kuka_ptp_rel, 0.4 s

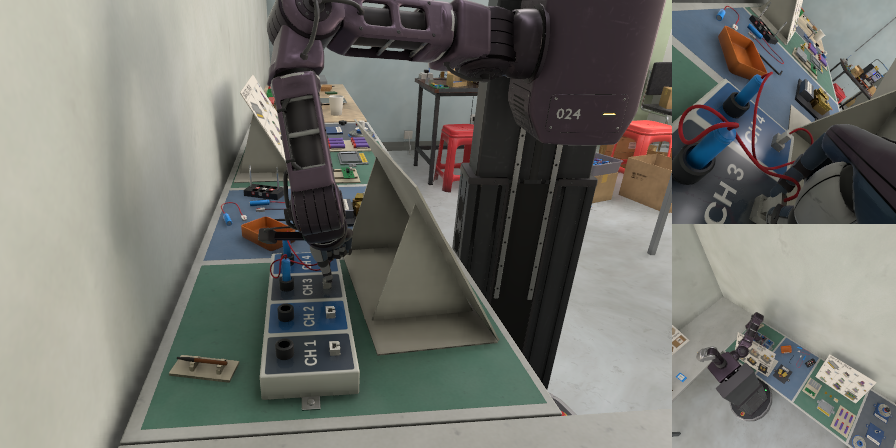R joints -62 115 4 101 115 -71 -170, 216 -412 61, -11 6 -99, -99 1 11, 0, tips 8 30 104, 13 47 106, 5 38 52, -8 36 47, -18 35 43. Torso joints 689. Base. Camera 897 -346 460, -91 -7 -41, -7 100 0

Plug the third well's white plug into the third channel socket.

PTP_REL {A1 -0.69, A2 -0.34, A3 0.68, A4 -0.22, A5 -0.39, A6 -0.09, A7 0.09}
